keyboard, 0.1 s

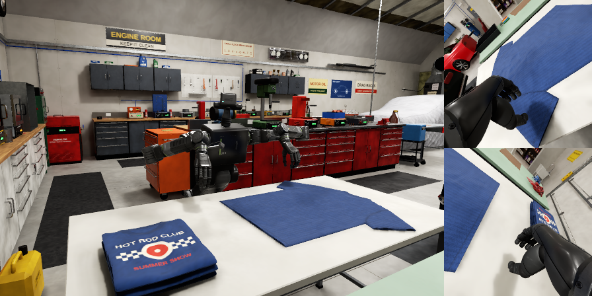R -74 368 1227, -4 100 -6, 22 -5 -97, 42, tips 15 19 124, 21 75 125, 4 75 125, -12 76 122, -27 78 109. L 391 359 1577, 0 100 0, -45 0 89, 42, tips 15 -19 125, 21 -75 125, 4 -75 126, -12 -76 122, -27 -78 109. Base. Camera 1287, 0 16 99, 100 -1 0

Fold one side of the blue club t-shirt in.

R> d12 f7 w9 i1 q2 L> d5 f9 w6
